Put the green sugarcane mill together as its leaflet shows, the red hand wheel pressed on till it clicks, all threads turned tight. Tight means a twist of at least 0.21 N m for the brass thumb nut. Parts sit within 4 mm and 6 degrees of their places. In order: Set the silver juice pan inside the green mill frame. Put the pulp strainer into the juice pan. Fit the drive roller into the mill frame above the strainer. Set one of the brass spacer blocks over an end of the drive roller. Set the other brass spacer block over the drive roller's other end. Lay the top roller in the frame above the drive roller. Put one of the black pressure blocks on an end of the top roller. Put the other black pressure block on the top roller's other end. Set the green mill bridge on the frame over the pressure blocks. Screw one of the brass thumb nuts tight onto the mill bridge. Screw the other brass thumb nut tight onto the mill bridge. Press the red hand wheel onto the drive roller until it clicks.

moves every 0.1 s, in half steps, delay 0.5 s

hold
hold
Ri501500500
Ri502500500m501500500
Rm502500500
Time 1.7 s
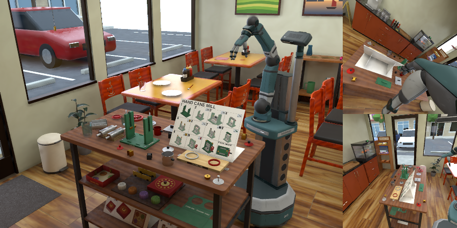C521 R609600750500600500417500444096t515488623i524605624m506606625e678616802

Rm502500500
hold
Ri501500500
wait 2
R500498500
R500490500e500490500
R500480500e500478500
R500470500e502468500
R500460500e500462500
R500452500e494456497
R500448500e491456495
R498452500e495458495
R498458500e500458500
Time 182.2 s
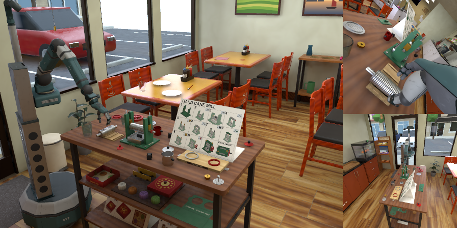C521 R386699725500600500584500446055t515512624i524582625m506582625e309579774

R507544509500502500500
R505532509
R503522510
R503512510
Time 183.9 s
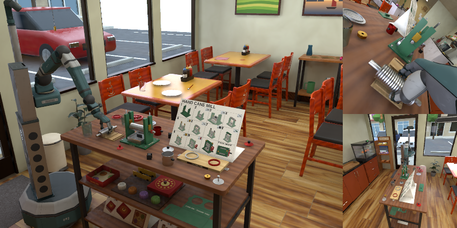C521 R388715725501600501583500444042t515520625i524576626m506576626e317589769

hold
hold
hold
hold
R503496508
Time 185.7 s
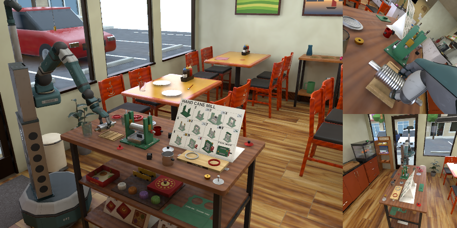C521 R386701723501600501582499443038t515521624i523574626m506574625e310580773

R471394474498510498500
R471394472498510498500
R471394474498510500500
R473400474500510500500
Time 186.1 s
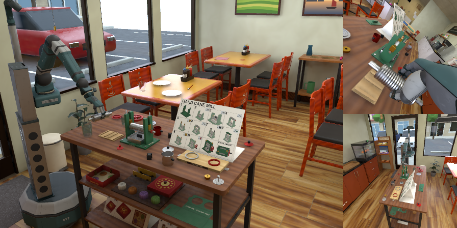C521 R380680716502600500578498437038t515521624i523574625m506574625e298570777

R478418481498508500500
R485440488498506498500
R492462499
R497478504
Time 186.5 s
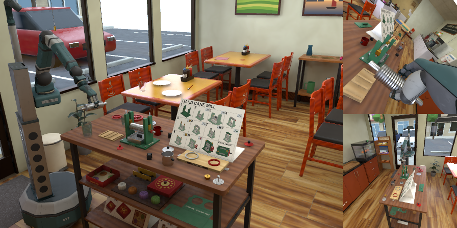C521 R374660708503600499573497432038t515521624i523574625m506574625e288564782

Rt504544481m500478493
hold
hold
hold
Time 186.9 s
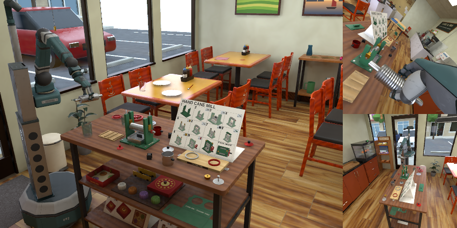C521 R371648704504600499570496429038t515521624i523574625m506574625e283562784

hold
hold
R499490510
R499492510
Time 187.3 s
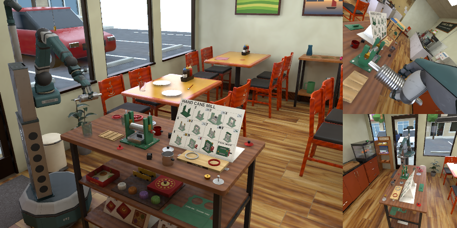C521 R371648704504600498570496429038t515521624i524574626m507574626e283562784

hold
R501490508
hold
B500500501
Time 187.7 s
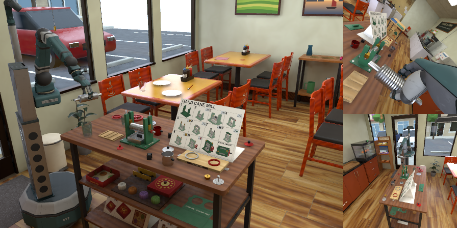C521 R371648704504600498570496429038t514521624i524574626m507574626e283562784

B500500510
B500500527
R502490512 B500500545
B500500558
R500490512 B500500564
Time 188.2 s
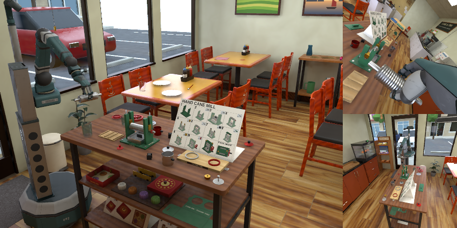C521 R370648704504600498570496429038t514521624i524574626m507574626e283562784

B500500563
B500500556
B500500543
R518504484t506545480m499478491 B500500525
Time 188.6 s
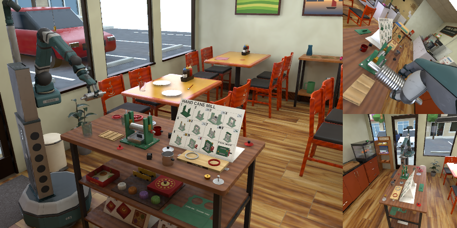C521 R381648719504600499578496438038t514521624i524574626m507574626e285562788

B499500509
R489480507 B497500505
B492500509
B486500515
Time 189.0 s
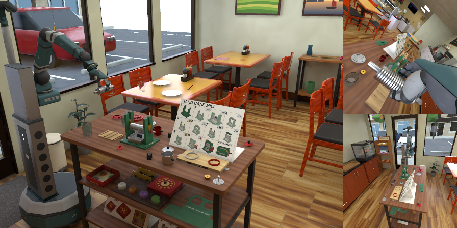C521 R391648742504600499587496451038t514521624i524574626m507574626e289564792

B481500520
R496486503 B477499526
B472499532
B467499536
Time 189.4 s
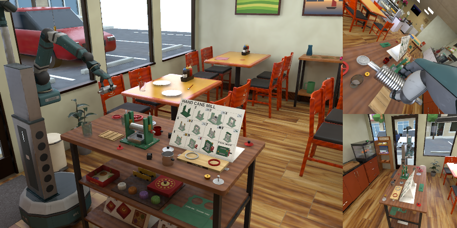C521 R392648745504600499589496454038t514521624i524574626m507574626e289564792

R496490499 B462499540
B458498547
R496488503 B455498552
R499488504 B451497556
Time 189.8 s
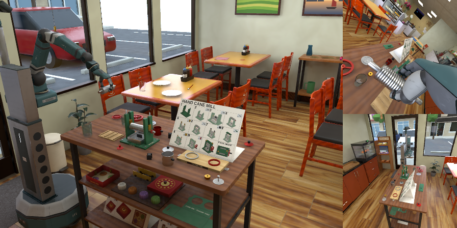C521 R390648749504600500592496461038t515521624i524574626m507574625e283564788

B446497560
B443497564
B440496567
R497490504 B437496572
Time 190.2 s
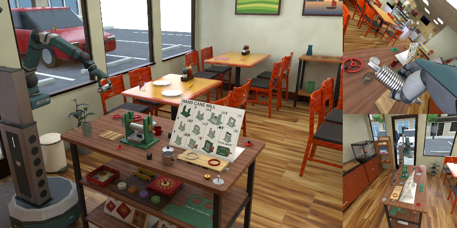C521 R385648754504600500596496474038t515521624i524574626m507574625e274564778

B434495574
B432495577
R498488502 B430495579
B428495580
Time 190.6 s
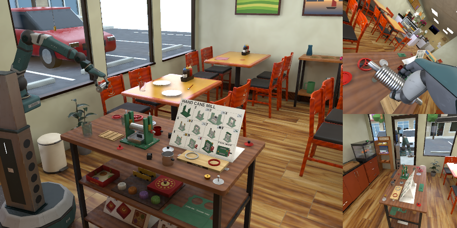C521 R378648761504600501600496492038t515521624i524574626m507574625e264564763

B426494584
B425494586
B425494585
B424494585
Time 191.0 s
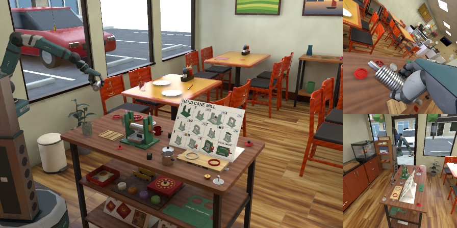C521 R367648767504600502599496515038t515521624i524574626m507574625e256564743

B423493586
B423493587
B424493585
Rt504544481 B425493583
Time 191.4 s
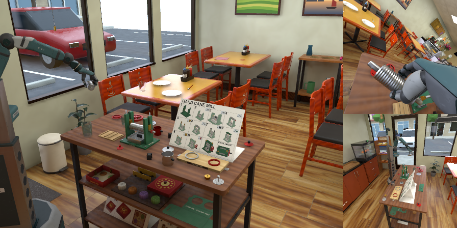C521 R354648770503600503592496539038t515521624i524574626m507574625e253564720

B426494582
B427494580
B428494580
B431494578
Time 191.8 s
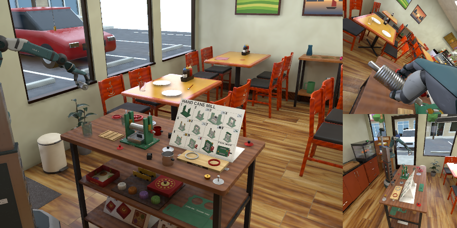C521 R340648771502600504578496562038t515521624i524574626m507574625e255564696

B433494574
B436495570
B439495566
B442496563
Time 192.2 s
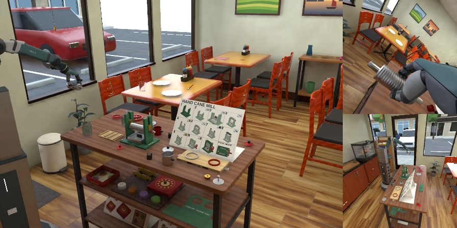C521 R328648767501600504561496579038t514521624i524573626m507574625e264564674

B445496558
B448497553
B452497549
R500488498 B456498545
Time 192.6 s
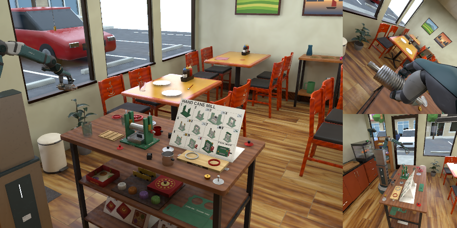C521 R317648762500600504542496591038t514521624i524573626m507574625e275564656

B461498540
B465498535
B469499531
B474499524
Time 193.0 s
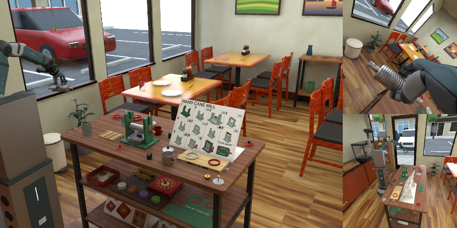C521 R310648756499600504525496597038t513521624i524573626m507574625e288564645

B479499519
B483500515
R498490498 B488500510
B493500506
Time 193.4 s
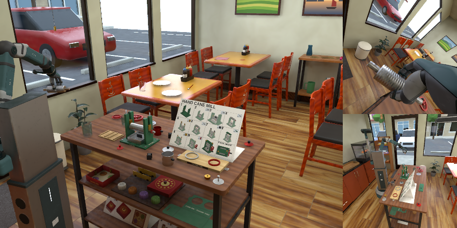C521 R305648751499600504512496599038t513521624i524573626m507574625e297564638

B498500502
B500500494
B500500483
B500500469
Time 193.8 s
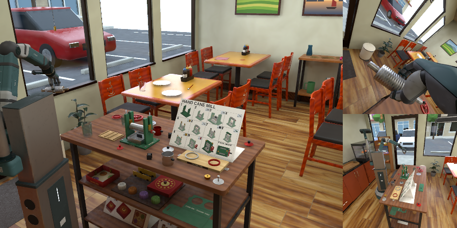C521 R305648749499600504507496600038t513521624i524573626m507574625e303564635

R504488499t506544480 B500500456
B500500445
B500500436
R501490496 B500500429
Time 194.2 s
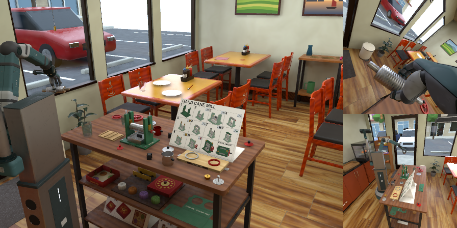C521 R309648749499600504510496599038t514521624i524573626m507574625e304564635

B500500424
B500500422
R498488498 B500500421
B499500424
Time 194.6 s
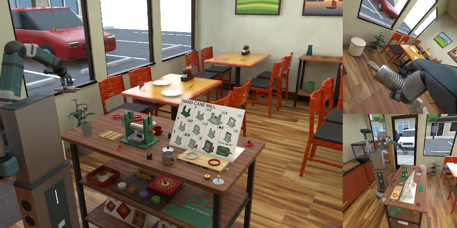C521 R333648748500600504525496597038t514521624i524573626m507574625e310564637

B499500428
B499500435
B500500442
B500500453
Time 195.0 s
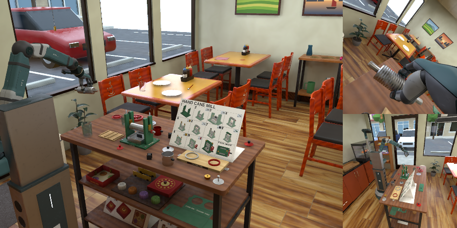C521 R367648740501600504546496589038t514521624i524573626m507574625e320564637

R496488499 B499500465
B499500478
R496488497 B500500489
R494488499
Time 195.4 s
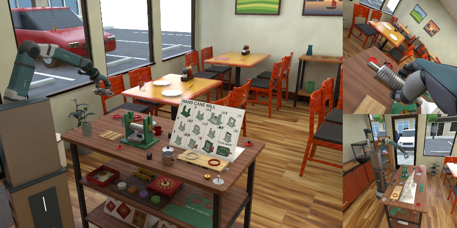C521 R394648727501600504563496578038t514521624i524573626m507574625e328564636

hold
hold
hold
R501490496502504502500
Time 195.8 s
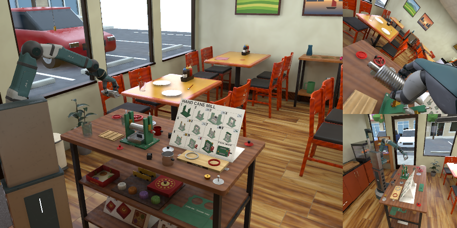C521 R404648721502600504569496573038t514521624i524573626m507574625e331564634

R505490495503510506500
R509490491507518511500
R513490490508524515500
R515490490508526517500
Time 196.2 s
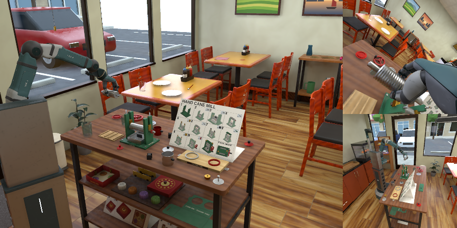C521 R404648721502600504568496573038t514521624i524573626m507574625e330564634

R515490490508526517500
R516492488508528515500
R516492486508528515500
R516490488508528515500
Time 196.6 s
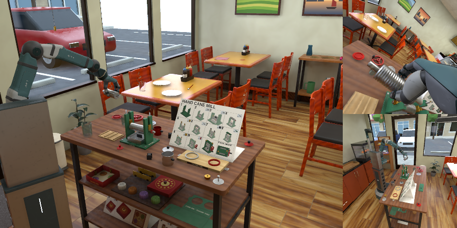C521 R405648720495600508577499564038t514521624i524573626m507574625e331565635

R518490488508528515500
R516492488508528515500
R516492486508528513500
R514490488508526513500
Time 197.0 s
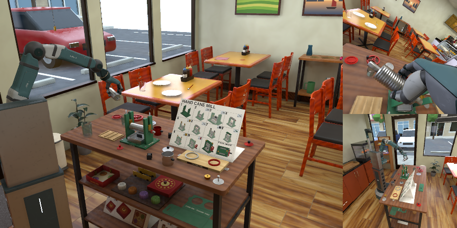C521 R409649718485598515588506547038t514521624i524573626m507574625e334566635

R514490488508528513500
R516492486508528513500
R516492486506528513500
R514492486506528513500t508544481m499477491
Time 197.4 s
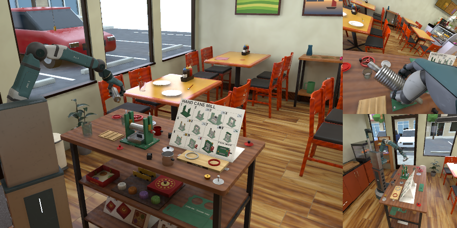C521 R412649717479595525595514529038t513521624i524574626m507574626e336566635

R514492488508528513500
R514494486506528513500
R516492486506528513500
R514492486506528513500
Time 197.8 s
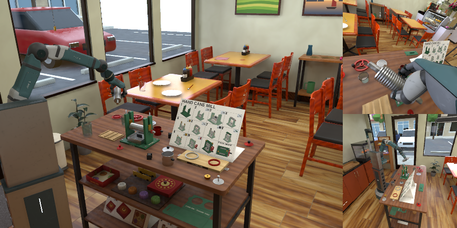C521 R415649715475591534597523510038t512521624i524574626m507575626e337567635

R514492488507528511500
R514492488507530511500
R514492486507530511500
R514494486507530511500
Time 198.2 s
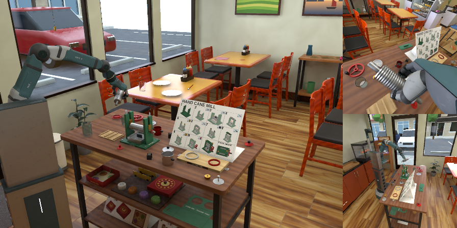C521 R419650713474586544594533491038t513521624i524574626m507575626e339568635

R512494485507528511500
R512492485507528511500
R514492486507530511500
R514492486505530511500
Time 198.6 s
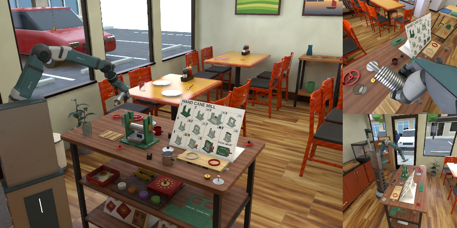C521 R422650712477581554587542474038t513522624i524574626m507575626e341569636

R512494487505528511500
R512494487505528511500
R512492487505530511500t509543481m498476491
R512492485505530511500
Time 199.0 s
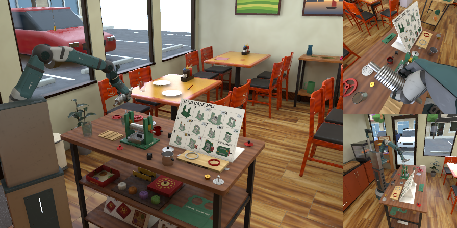C521 R425650710483577562575551458038t513522624i524574626m507575626e343570636

R512494485505530509500
R512494487505530509500
R512492487505530509500i498473492
R512492487503528510500
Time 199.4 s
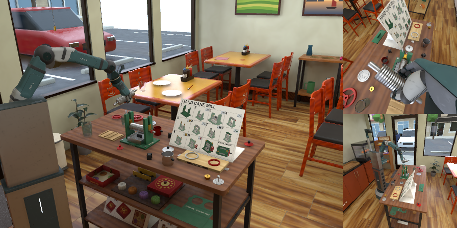C521 R428651708490573567560558445038t513522624i524574626m506575626e344571636

R512492487503528508500t504542482m501476491
R512494487505530509500
R512494487503530508500
R512492485503530508500
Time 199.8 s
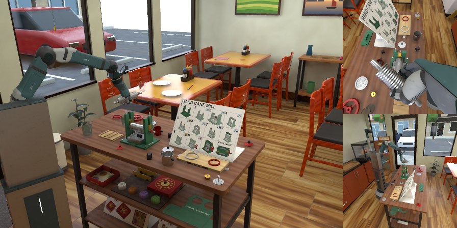C521 R431651706500570571542564436038t516522624i523575626m504575626e346572637

R512492487503530508500
R512492487503530508500
R510494487503530508500
R512492487503530508500t503542482
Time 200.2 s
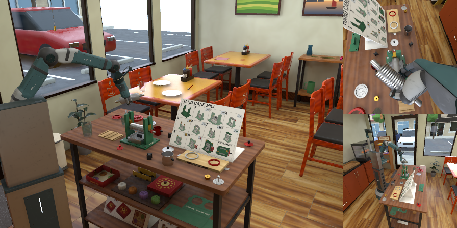C521 R435652705510569572523568431038t516523624i523575626m506575626e348574638

R512492489501530508500
R512492489501530506500
R510494489501530506500
R510496489501530506500
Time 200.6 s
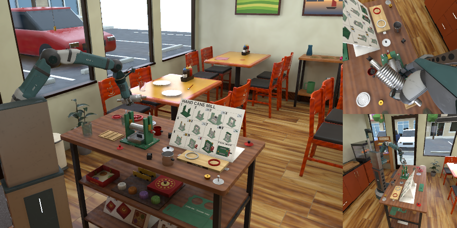C521 R438652703522569569502571429038t516523624i523575626m506575626e351575638

R512504489501530508500
R512520489501530506500
R512534489501528506500
R505550491499520504500
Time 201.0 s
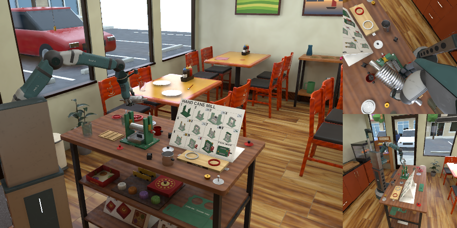C521 R441652701533570564482571432038t515523624i523575626m506575626e353578640

R503558494500512502500t503541482
R499552496500506502500
R499536496
R497518494t505542481i498474492
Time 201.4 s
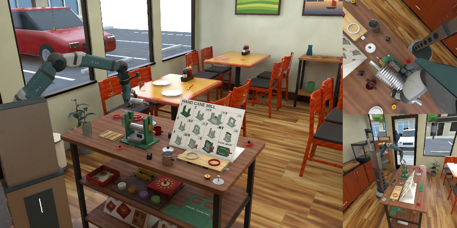C521 R445658700542571556464570438038t515523624i523575626m506575626e357582642

R497506494
R497496496
hold
hold
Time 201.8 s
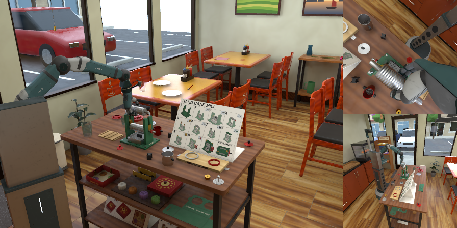C521 R446670699544572554459569440038t514523624i523575626m506576626e360586644

hold
hold
hold
R501490494
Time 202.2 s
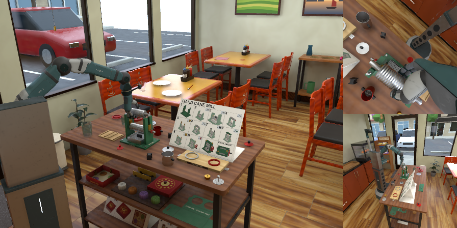C521 R445672699544572554459569440038t514523624i524576626m506576626e361586644

R503488492
R503488492
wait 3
R498496498498500502500
R498500500497498504500
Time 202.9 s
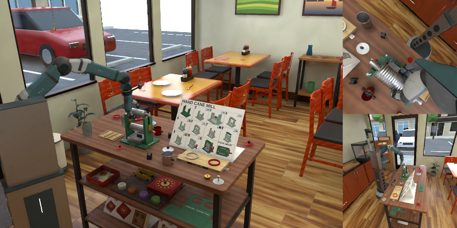C521 R446672699544572554459569440038t514523624i524576626m506576626e361587644

R498510500497496504500
R498518500
R496526497
R497532496500500500500t506542482i497473492m499475490
R497534496
